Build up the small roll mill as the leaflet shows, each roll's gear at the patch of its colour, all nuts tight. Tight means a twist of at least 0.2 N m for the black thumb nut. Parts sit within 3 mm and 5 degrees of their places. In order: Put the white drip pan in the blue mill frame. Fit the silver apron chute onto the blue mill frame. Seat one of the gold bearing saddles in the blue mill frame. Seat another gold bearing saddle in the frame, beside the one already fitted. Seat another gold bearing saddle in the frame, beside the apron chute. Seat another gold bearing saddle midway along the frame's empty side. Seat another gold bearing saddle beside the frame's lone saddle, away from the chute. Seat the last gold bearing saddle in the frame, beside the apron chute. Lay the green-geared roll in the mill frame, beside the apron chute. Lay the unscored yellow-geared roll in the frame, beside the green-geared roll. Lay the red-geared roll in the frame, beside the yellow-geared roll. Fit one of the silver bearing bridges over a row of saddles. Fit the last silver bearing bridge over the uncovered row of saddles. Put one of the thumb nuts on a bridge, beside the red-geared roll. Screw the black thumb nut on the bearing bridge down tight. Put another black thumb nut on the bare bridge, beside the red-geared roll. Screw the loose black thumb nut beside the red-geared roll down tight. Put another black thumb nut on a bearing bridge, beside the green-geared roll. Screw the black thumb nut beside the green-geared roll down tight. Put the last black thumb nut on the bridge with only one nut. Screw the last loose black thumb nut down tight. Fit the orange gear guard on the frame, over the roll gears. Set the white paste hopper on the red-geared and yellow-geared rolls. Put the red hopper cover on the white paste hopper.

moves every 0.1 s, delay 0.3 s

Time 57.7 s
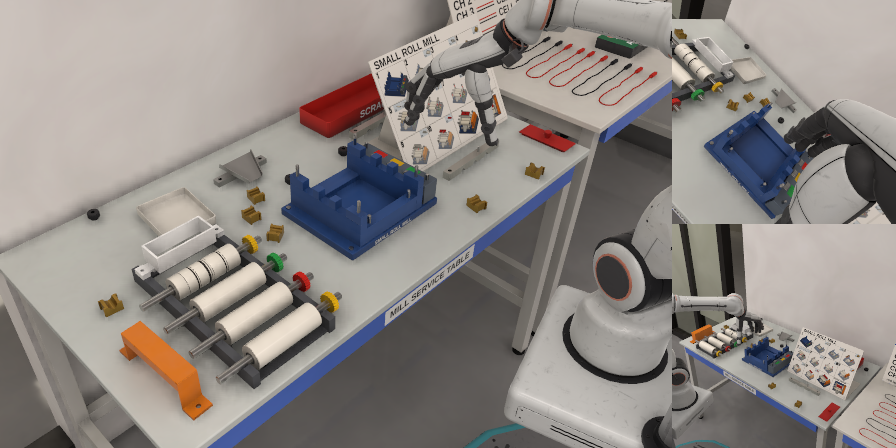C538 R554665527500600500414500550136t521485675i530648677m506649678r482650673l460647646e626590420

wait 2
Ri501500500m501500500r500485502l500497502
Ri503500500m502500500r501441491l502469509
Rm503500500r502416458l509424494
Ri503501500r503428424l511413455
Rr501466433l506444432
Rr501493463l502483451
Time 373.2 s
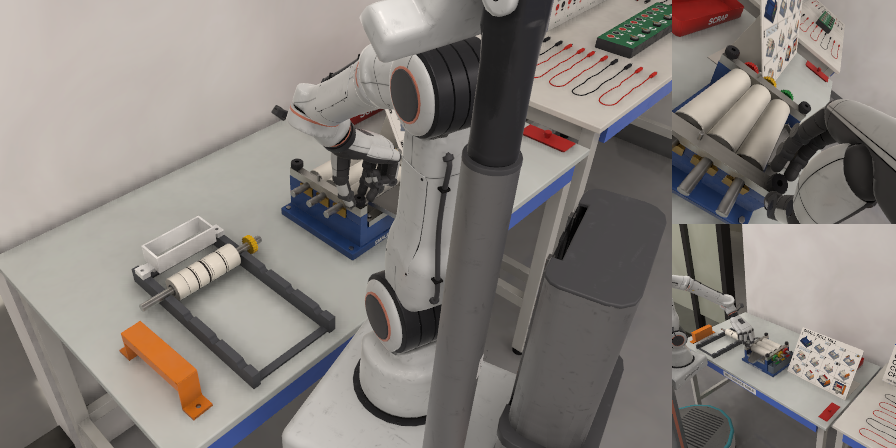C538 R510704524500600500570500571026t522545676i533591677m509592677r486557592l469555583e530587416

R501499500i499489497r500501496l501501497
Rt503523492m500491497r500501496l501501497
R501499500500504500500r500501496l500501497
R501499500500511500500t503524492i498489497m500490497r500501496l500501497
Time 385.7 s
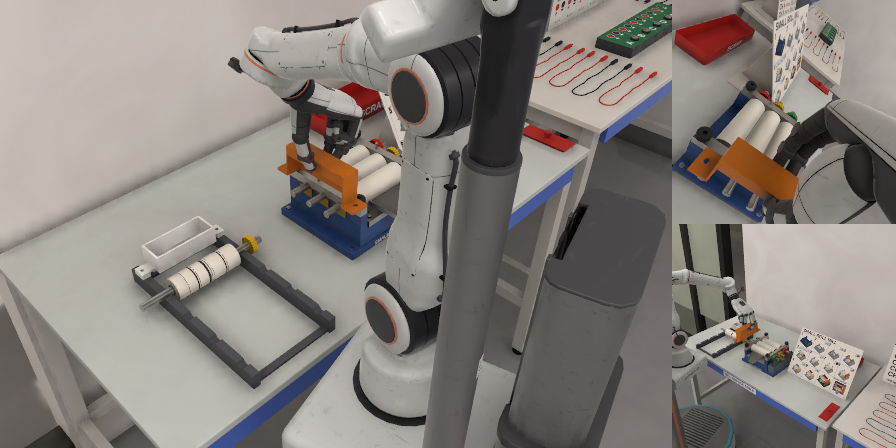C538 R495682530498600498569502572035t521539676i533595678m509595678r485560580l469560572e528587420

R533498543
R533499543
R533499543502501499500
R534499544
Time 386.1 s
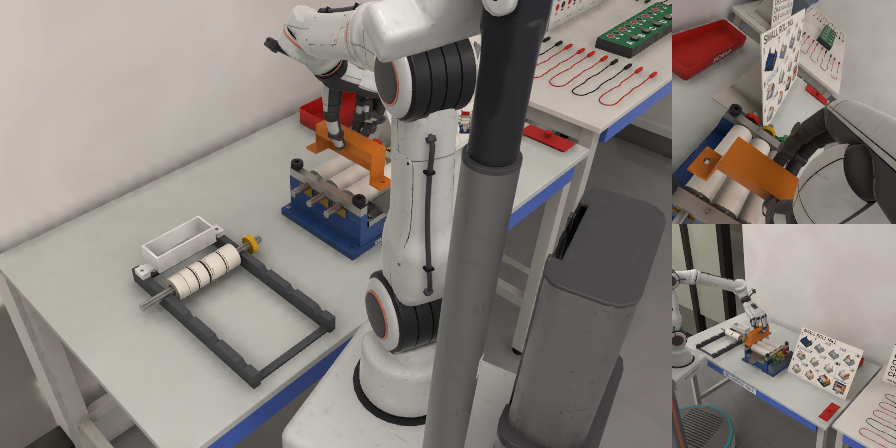C538 R510681549499600498570502572035t521539676i534595678m509595678r486560580l469560572e524588431

R533499543
R529500538
R524504532
R516513521
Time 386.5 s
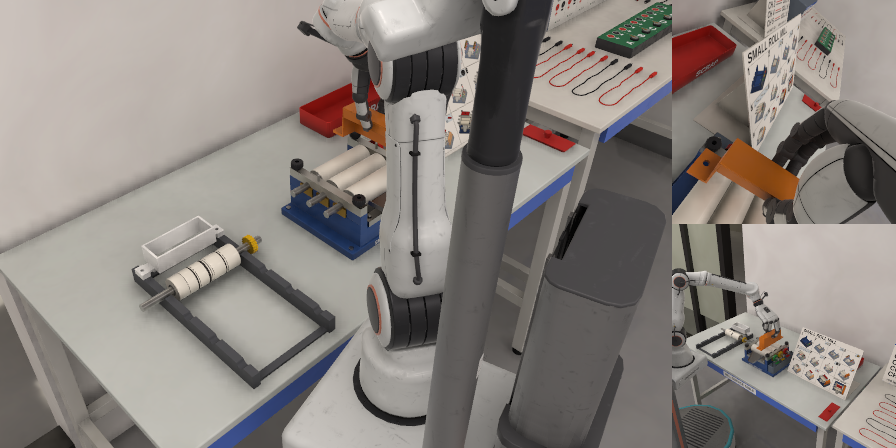C538 R524681568499600498570502571035t521538676i534595678m509595678r486561579l469560572e524591445

R509521512
R503522505
R500518501
R499510499
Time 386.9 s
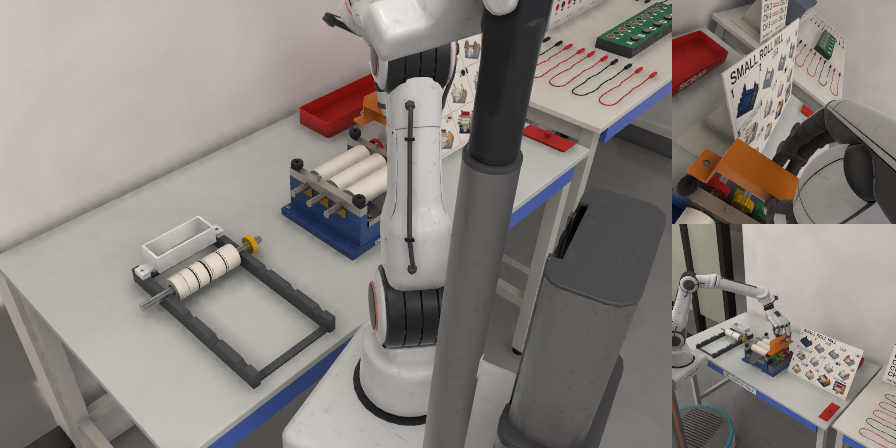C538 R533686580499600498570502571035t521538676i534595678m509595678r486561579l469560572e525594454

hold
hold
R500498499
hold
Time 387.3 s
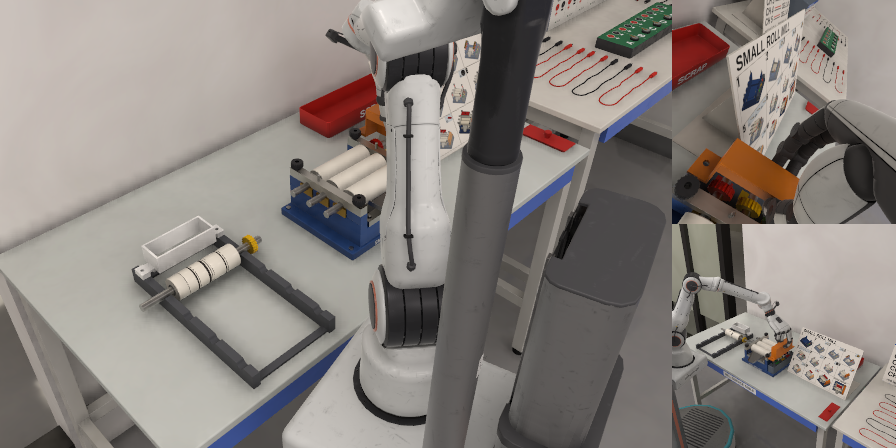C538 R534693581499600499570501571035t521538676i534595678m509595678r486561579l469560572e525595456

hold
R499499498
hold
R499498498
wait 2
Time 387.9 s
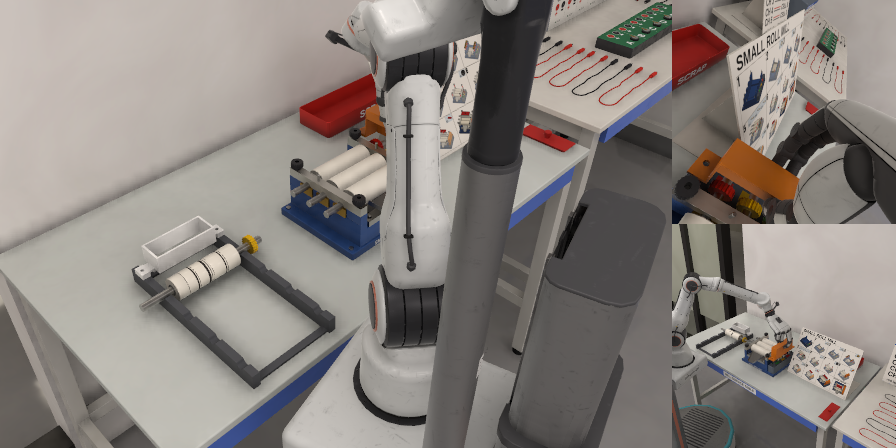C538 R534693581499600500570501571035t521538676i534595678m509595678r486561579l469560572e525595456

hold
R500506498502501500500
R499513498503502499500
R499516498
R500514499
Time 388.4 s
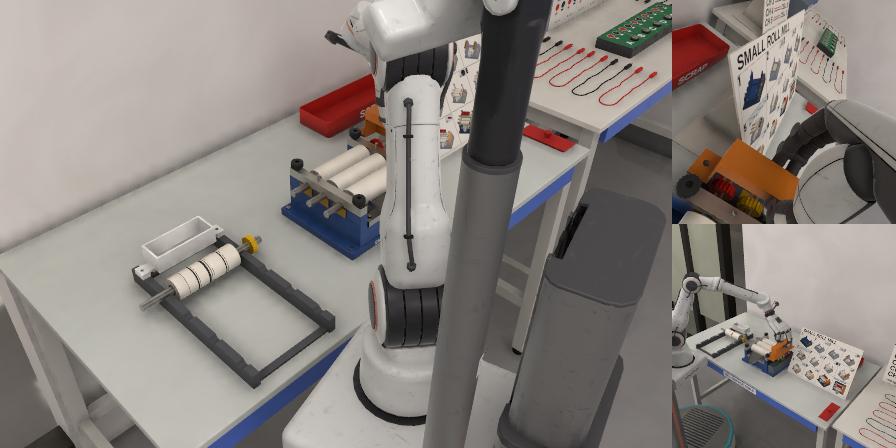C538 R534693581499600500570500571035t521538676i534595678m509595678r486561579l469560572e524595456

R501510499
R500506499
hold
R500501498
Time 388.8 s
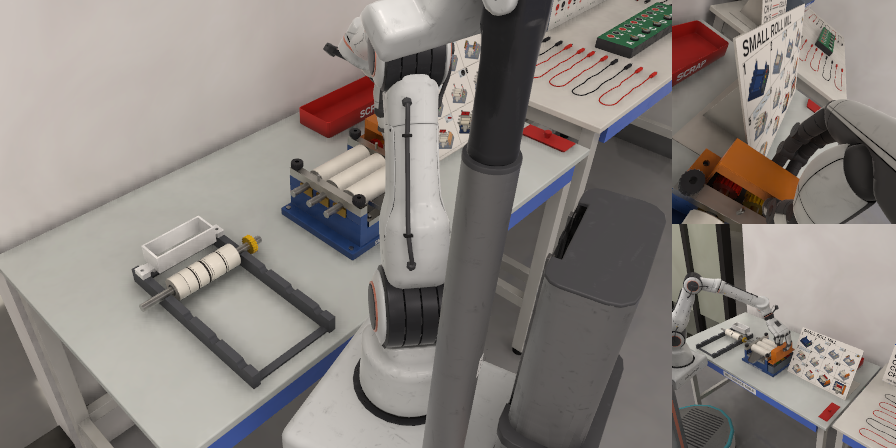C538 R534700580500600502571498570035t521538676i534595678m509595678r486561579l469560572e524596457

hold
Rt503529491
R500499499t502522494i499490497m499488495
R500502499t501507498i500497499m500496498
